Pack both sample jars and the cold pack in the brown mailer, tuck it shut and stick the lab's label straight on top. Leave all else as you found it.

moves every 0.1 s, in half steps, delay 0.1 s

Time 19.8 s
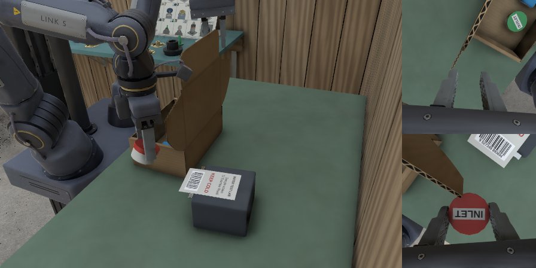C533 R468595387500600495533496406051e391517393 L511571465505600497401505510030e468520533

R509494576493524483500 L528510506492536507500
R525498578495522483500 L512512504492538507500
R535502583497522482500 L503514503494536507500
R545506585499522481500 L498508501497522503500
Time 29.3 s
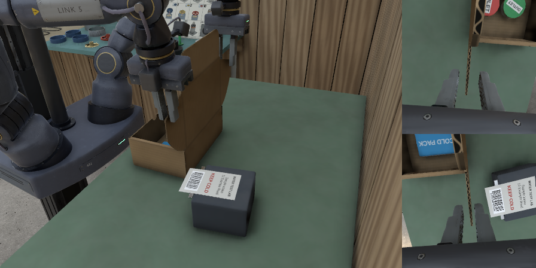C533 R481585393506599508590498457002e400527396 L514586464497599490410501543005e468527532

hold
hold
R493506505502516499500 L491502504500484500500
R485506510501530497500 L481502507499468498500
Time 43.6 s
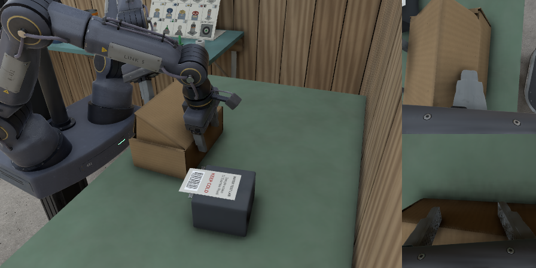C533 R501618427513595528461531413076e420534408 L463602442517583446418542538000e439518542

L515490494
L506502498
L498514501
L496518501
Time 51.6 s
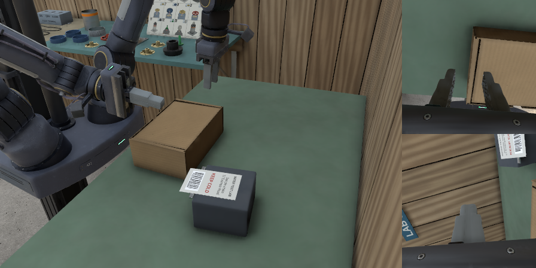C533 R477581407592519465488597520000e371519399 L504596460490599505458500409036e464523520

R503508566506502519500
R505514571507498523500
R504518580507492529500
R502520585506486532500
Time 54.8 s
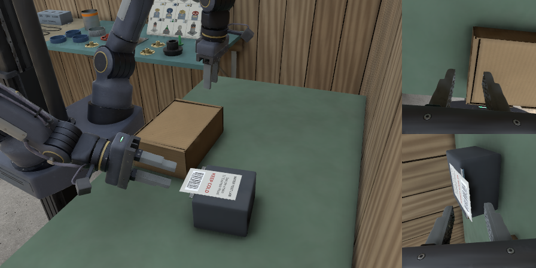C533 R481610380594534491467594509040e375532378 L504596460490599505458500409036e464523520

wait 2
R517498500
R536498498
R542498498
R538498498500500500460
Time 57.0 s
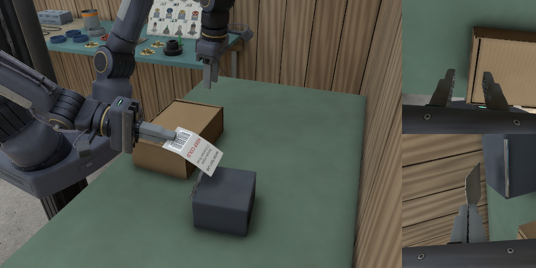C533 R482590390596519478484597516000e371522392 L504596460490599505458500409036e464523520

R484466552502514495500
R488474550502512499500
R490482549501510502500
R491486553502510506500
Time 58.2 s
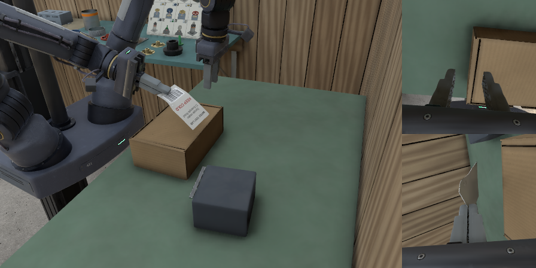C533 R478585429586543472463590524000e377518403 L504596460490599505458500409036e464523520

R493510557505486517500
R496504523
hold
hold
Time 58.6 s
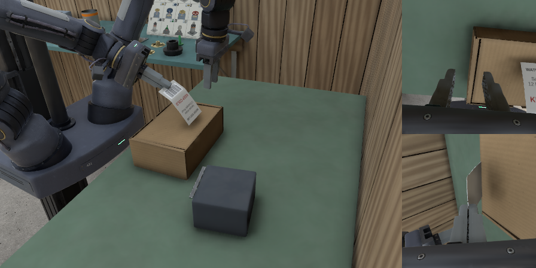C533 R477587439583552481452585523000e379518403 L504596460490599505458500409036e464523520

hold
hold
R495518498 L478504468
R490536497 L460508434
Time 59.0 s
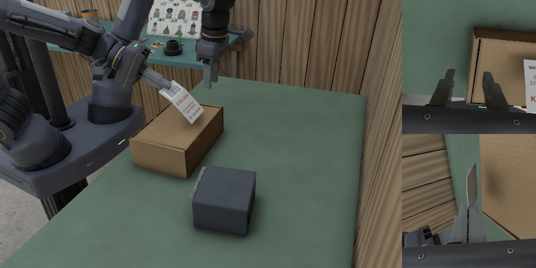C533 R477587438583552481452585523000e379518403 L503596460490599505458500409036e465524519

R487546499 L451512416
R483544507 L451512416
R480542510 L451512421
R480542510 L455516425
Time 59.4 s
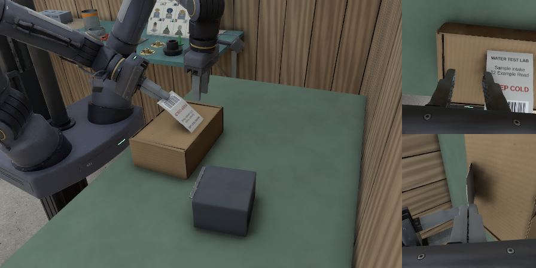C533 R474598439583552481452585523000e386519403 L493599441490599505458501409036e467525508

R483544507 L468538446
R487544505 L482560471
R491528506 L493558492
L498540501
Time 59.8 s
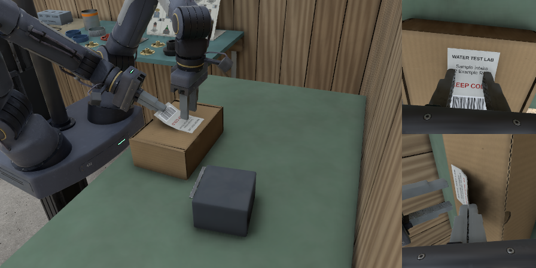C533 R472606440583552481452585523000e394521404 L488607433490599505458501409036e469528501

L499516503
L499506503500502500500
hold
hold
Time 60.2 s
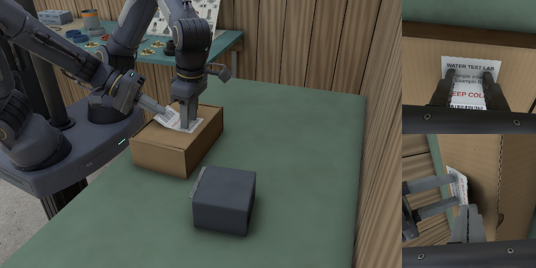C533 R472606440583552480452585523000e394521404 L488610433491599505458500409036e469528501

R498498501500500500513
L498506501500500500500
hold
hold
hold
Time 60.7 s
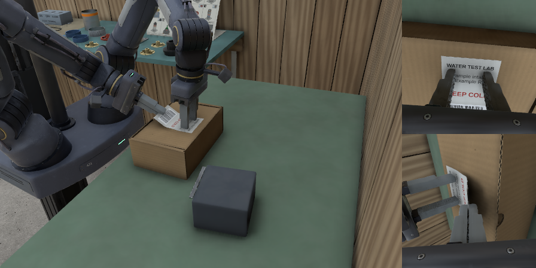C533 R472606440583552480452585522013e394521404 L488610433491599504458500409036e469528501

hold
R496498501
R483490505
R465478503
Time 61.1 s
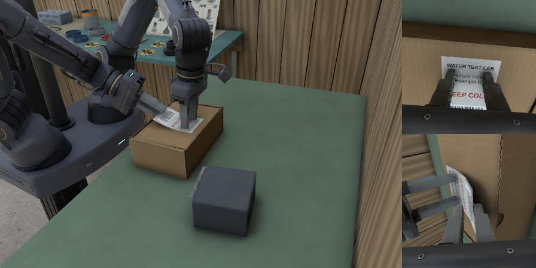C533 R470606440583552480452585523013e393521404 L488610433491599505458500409036e469528501

R452468483500508500500
R449464454500516500500
R453466422500522500500
R460468400500526500509 L498502501
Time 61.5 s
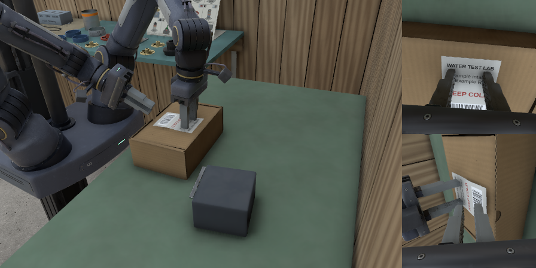C533 R461599432581552473455585527013e373517404 L488610433491599504458500409036e469528501

R467470386500530500500 L495486504
R472474382500530500521 L488472507
R479480383498528501500 L464474517
R483482384498526501528 L444492527
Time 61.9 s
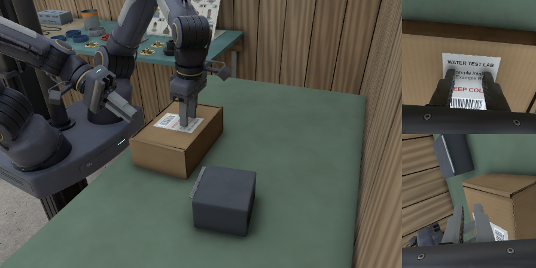C533 R456594411575552459460585535026e353518408 L487607434491599505458500409036e467526503

R485484383500526500500 L457516522
R485486381500526500513 L480530510
R487486382500526500500 L496526501
R488486390498526501500 L498506501
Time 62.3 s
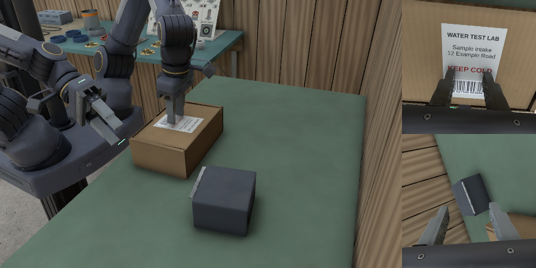C533 R453591386565553446467584542060e349518411 L479611437491599505457500409036e465525505

R489492431498516501500 L497486503
L488470507
R497496499499502498500 L464472519
L444494527
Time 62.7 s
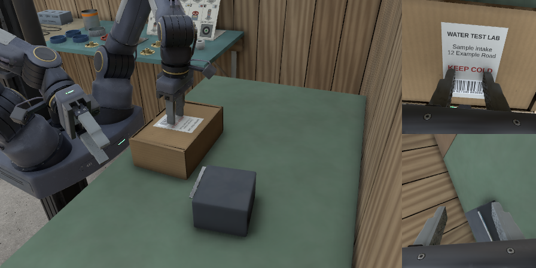C533 R451590374560553440471585545060e350518411 L478607438491599505458500409036e463523508

R499498503500500500500 L457518522
L482530509
L499524503
hold
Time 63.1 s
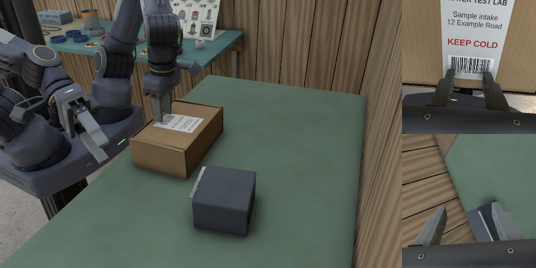C533 R451590374560552439471585545060e350518410 L471611441491599505458500409036e461522509

hold
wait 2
R500500504
hold
hold
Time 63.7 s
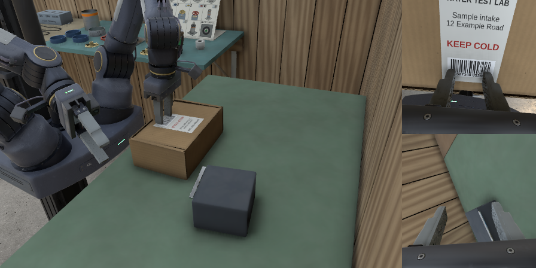C533 R451590374560553439471585545060e350518410 L471611441490599505457500409036e461522509

R501498502
hold
hold
L504462509
L511424522500500500540
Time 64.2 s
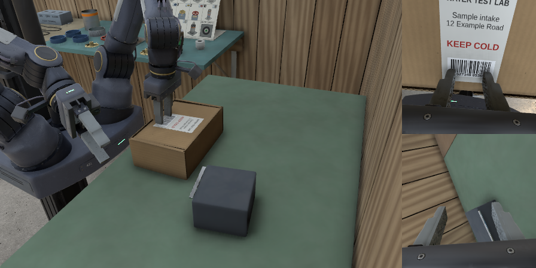C533 R452590374560553439471585545060e350518410 L471610441490599505457500409036e461522510

L523420547500500500540
L535444572500500500540
L547462589500500500540
L549470595500500500540
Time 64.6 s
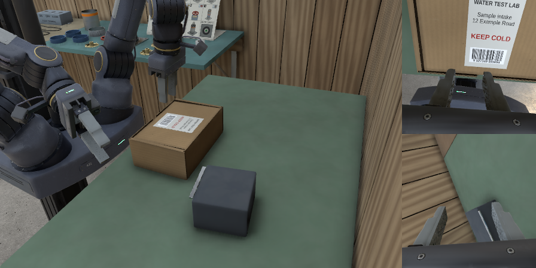C533 R452590374560552440471585545060e350518410 L477596452491599504457500409045e455519523

L547476591500500500527
L548476593
L547476595
L543478586
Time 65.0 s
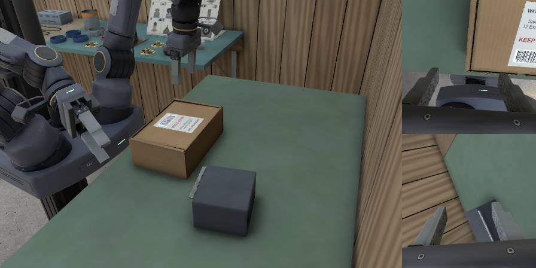C533 R452590374560553439471585545060e350518410 L487591471490599504457499409080e449518533

L527486556
L510494520
L501498502502500499500
hold
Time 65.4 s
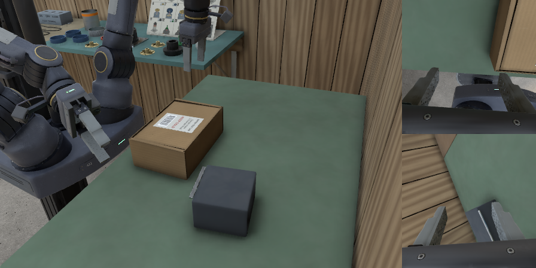C533 R452590374560552439471585545060e350518410 L492589481490599504457500409080e447518536

hold
hold
hold
hold
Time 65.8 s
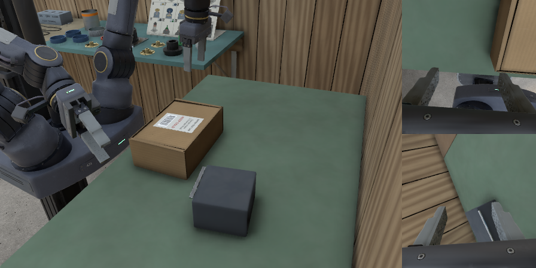C533 R452590374560552439471585545060e350518410 L493589481490599505458500409080e447518536

hold
hold
hold
hold
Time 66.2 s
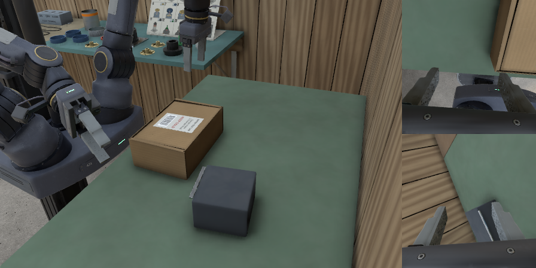C533 R452590374560553439471585545060e350518410 L493589481490599505457500409080e447518536

done
